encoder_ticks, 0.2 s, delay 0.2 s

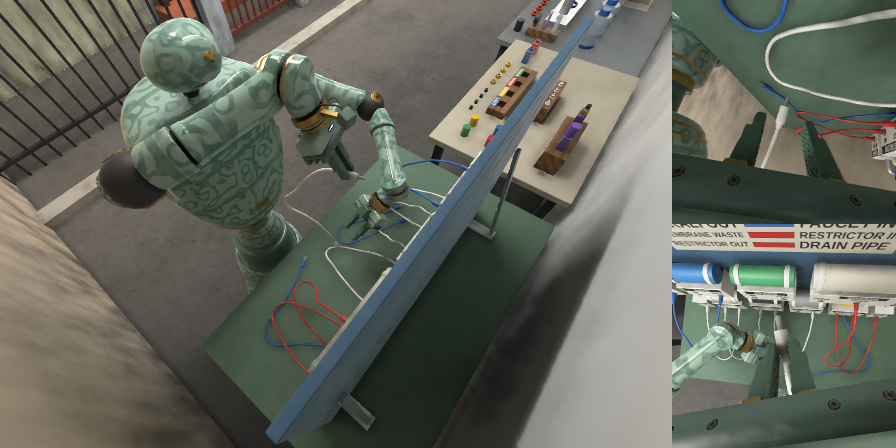R joints 133 5 -92 79 137 -101 89, 471 58 1360, 42 14 -90, 30 -95 0, 13. L joints 62 43 -79 86 138 -80 116, 421 129 949, -29 -67 -69, 92 -40 0, 40. Torso joints 414. Base. Camera 749 -261 1859, -37 36 -86, 76 64 -6
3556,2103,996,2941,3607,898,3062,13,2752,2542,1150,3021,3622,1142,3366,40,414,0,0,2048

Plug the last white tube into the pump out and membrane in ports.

3556,2103,996,2941,3607,898,3062,0,2741,2527,1145,3031,3597,1170,3373,40,414,0,0,2048
